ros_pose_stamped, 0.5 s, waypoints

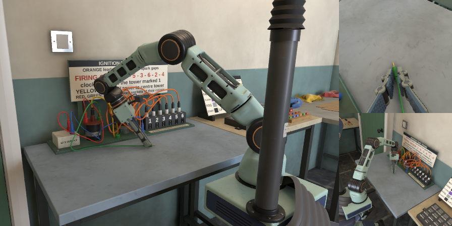R 479 136 24, -28 -47 -84, -86 50 1, 11. Base. Camera -398 655 387, 79 -57 -23, -58 -81 2
pose: {position: {x: 0.4785, y: 0.1355, z: 0.0235}, orientation: {x: 0.479, y: -0.831, z: 0.137, w: 0.247}}
gripper: {position: 0.0107}
base: {forward: 0.0000, left: 0.0000, turn_left: 0.000}

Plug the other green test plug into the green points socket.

pose: {position: {x: 0.4824, y: 0.1537, z: 0.0817}, orientation: {x: 0.349, y: -0.915, z: 0.194, w: 0.057}}
gripper: {position: 0.0005}
